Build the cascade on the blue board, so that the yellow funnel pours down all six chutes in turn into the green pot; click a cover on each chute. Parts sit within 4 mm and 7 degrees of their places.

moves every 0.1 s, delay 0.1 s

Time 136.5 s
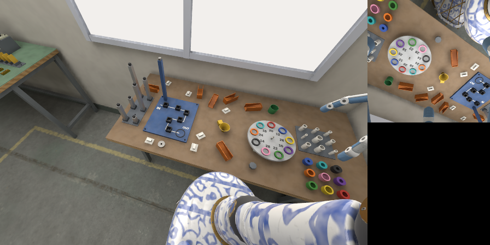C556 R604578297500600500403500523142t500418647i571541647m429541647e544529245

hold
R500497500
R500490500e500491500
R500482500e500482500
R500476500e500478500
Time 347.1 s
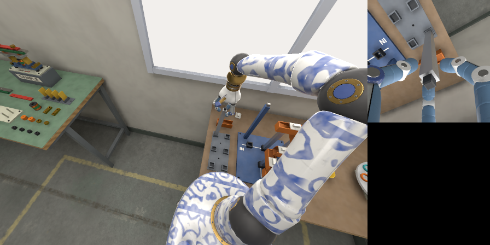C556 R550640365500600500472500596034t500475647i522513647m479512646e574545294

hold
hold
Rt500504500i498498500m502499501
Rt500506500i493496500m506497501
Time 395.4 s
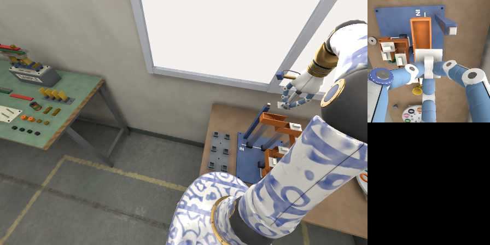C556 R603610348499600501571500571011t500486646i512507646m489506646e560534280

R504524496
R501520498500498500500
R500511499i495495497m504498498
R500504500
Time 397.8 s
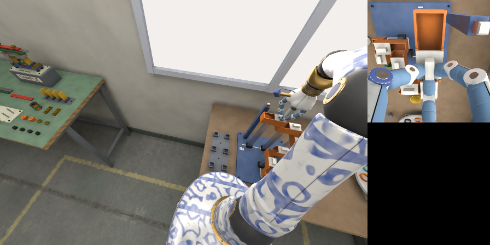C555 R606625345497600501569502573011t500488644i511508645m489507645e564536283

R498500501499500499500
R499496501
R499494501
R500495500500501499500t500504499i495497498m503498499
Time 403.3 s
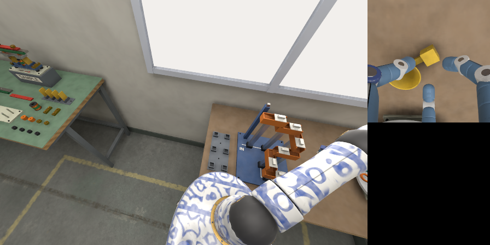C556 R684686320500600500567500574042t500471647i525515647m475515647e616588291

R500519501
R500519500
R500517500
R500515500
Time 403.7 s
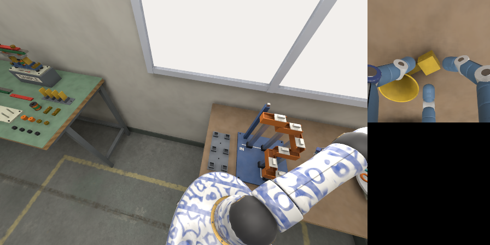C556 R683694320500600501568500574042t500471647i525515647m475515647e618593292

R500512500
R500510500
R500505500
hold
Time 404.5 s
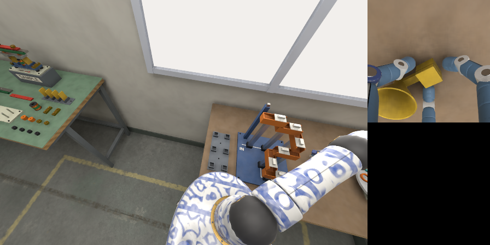C556 R683699320500600501568499574042t500471647i525515647m475515647e618596292

Rt500506500i496497500
Rt500505500i495497500m505497500
Rt500501500m501500500
Rt500503499i498499499m503498499
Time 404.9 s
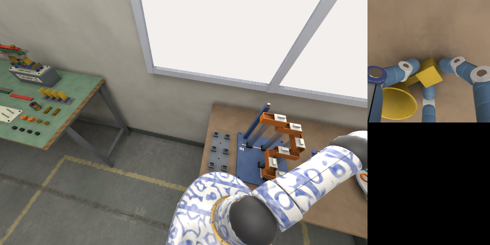C556 R683699320500600501568499574030t500478647i520511647m479512647e618596292

Rt500506497i495497497m507495496
Rt500507497m508494496
R500494500t500505498i497498498m506495497
R499483500500501500500
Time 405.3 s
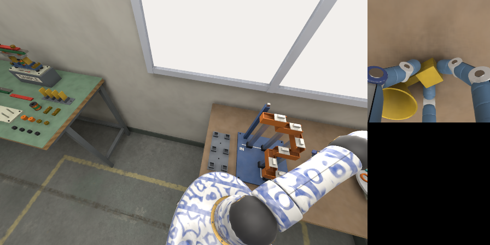C556 R683699320500600501568499574027t500479647i518510646m481512646e618596292

R498470501500502500500i497499499
R497460502500504500500
R495453503500505500500
R491450504500505500500
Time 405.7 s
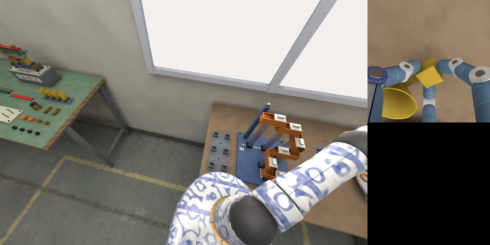C556 R683688321500600501570499571027t500479647i518510646m480512646e616588292

R486450505499506501500t500506498i496498499m506494497
R482451508499506501500t500506497i495497498m507493496
R479452510500506501500t500507497
R475455511500506501500m508493496
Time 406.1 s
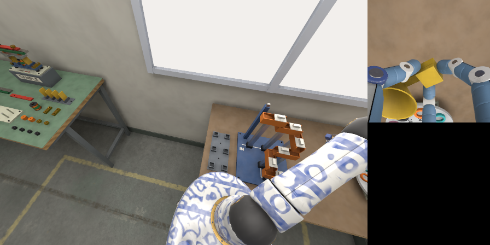C556 R677666323500600501576499565027t500479647i518510646m480512646e608572292

R472457513500506500500
R468460516499506500500
R465463517499505501500
R464465518500505501500
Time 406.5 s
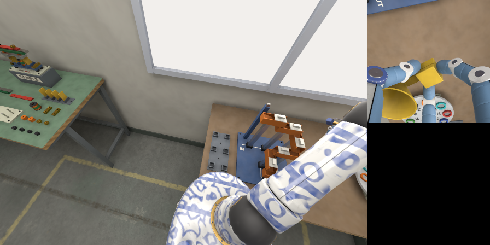C556 R663645330501600500582499557027t500479646i518510646m481512646e593556292

R463467518500506501500
R461469518500506501500
R460471519500506501500
R460472519500506501500
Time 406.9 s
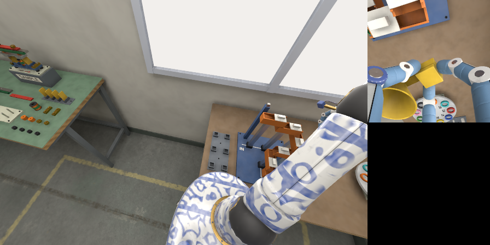C556 R649633336500600500586499551027t500479646i518510646m481512646e584548291

R459473520500505501500
R458475520500505501500
R457477520500506500500
R457479521499506500500
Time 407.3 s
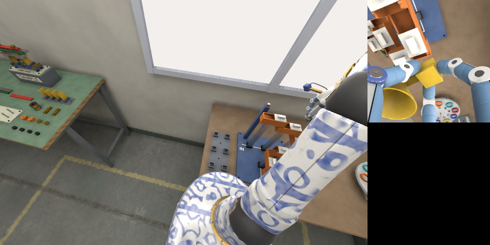C556 R630621344500600500590500544027t500479646i517510646m481512646e572542290

R456481522499506501500t500505498i498500499m505494497
R455485522500506501500
R457488520501505501500
R462491518500504501500
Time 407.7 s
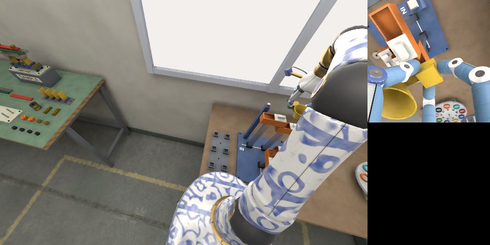C556 R608612355500600500594500534027t500479646i518511645m480512646e561538288

R469497515500504501500
R475503512500503500500
R483508508500502500500
R491513505
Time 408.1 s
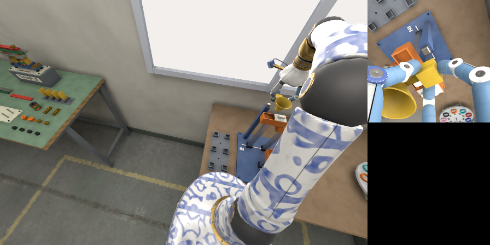C556 R597611360500600500595500530027t500479646i518511645m480512646e558538289

R497513502500501501500
R499507500
hold
Ri499499500
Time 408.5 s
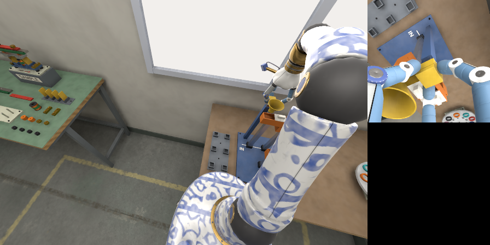C556 R594616361499600499596501528027t500479646i518511645m480512646e558538290

hold
R501500500
R501502499499499500500
R501503499498499500500
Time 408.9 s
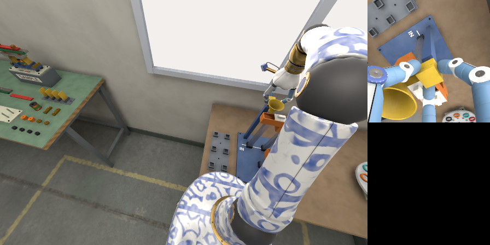C556 R594616361499600499596501528028t500479646i518511646m480512646e558538290

R501504499
R500505500
R500505500
R500505500
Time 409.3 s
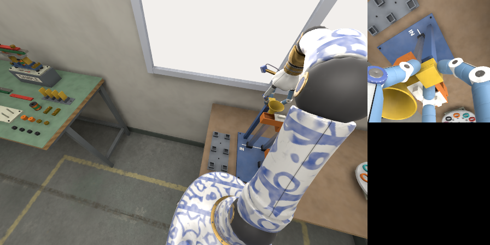C556 R594618361499600498596501529028t500479646i518511646m480512646e558539291

R500506500
R500507500
R500507500
R500505499
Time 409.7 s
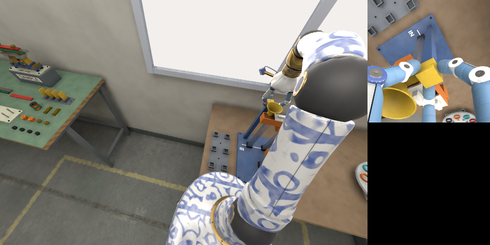C556 R594621361499600498596501529028t500479646i518511646m480512646e558539292

hold
R501500500
hold
hold
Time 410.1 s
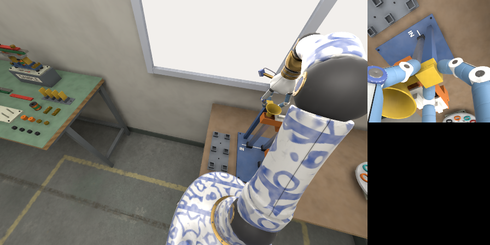C556 R594622361499600498596501529028t500479646i518511646m480512646e558539292

Rt500503499i499499500m503497499
Rt500501500i499500500m501500500
Rt500499500i501501500m499500500
Rt500499500i502501500m498501500
Rt500498500i502502500m498501500
Rt500497500i503502500m497501500
Rt500494499i504503500m496502500
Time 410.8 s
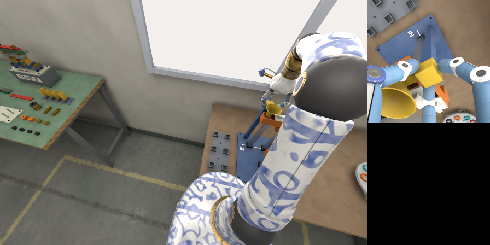C556 R594622361499600498596501529033t500476647i520512646m478513646e558539292

Ri504502500m497501500
Rt500497500
hold
R500495500
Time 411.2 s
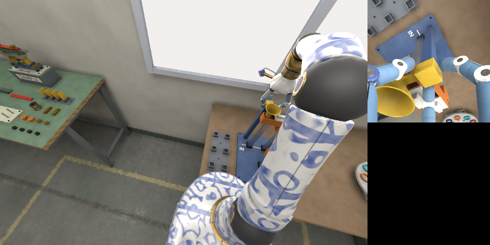C556 R594622361499600498596501529041t500471646i524514646m475514646e558539292

R500485500i501500500
R499476500
R499472500
R496472501
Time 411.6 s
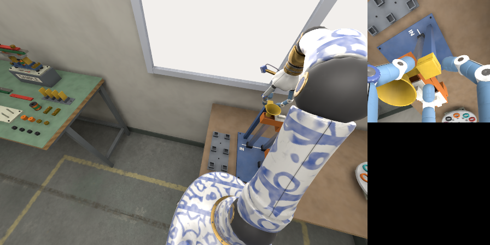C556 R594616361499600498596501529042t500471647i525514646m475514646e558539291

R489475504
R481478507
R472480511501500500500
R465482514
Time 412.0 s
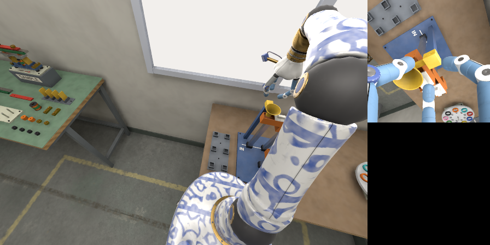C556 R588604363500600498596501529042t500471647i525514646m475514646e555537290

R461483515
R463486515501500500500
R467488513
R472490510
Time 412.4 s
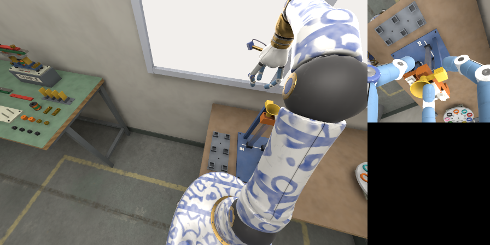C556 R574598368500600499596500529042t500471647i525514646m475514646e552538291

R479492508
R487495506501500500500
R494498502
hold
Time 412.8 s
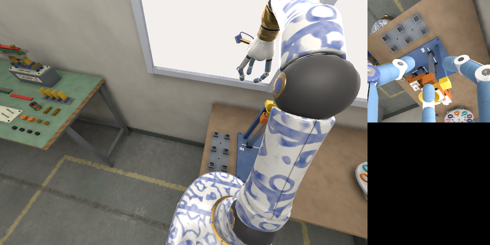C556 R564594372500600500596500529042t500471647i525514646m475514646e549538292

R500499500
hold
hold
hold
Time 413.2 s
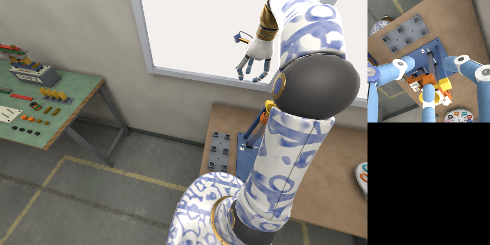C556 R564594372500600500596500529042t500471647i525514646m475514646e549538292

hold
hold
hold
hold
